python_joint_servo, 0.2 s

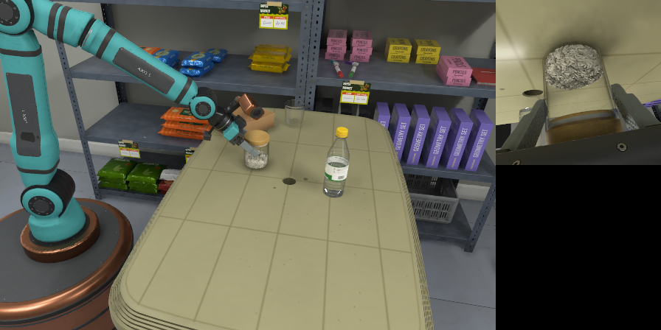R joints 28 2 124 -1 9 0, 678 -324 790, 63 -33 -71, 46 89 0, 83. Camera 54 -1248 1405, 46 71 -53, 84 -54 0
arm.servo_j([0.483, 0.032, 2.161, -0.011, 0.160, 0.008])
arm.gripper.move(0.083)

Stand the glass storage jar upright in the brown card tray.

arm.servo_j([0.482, 0.010, 2.132, -0.004, 0.214, 0.005])
arm.gripper.move(0.074)
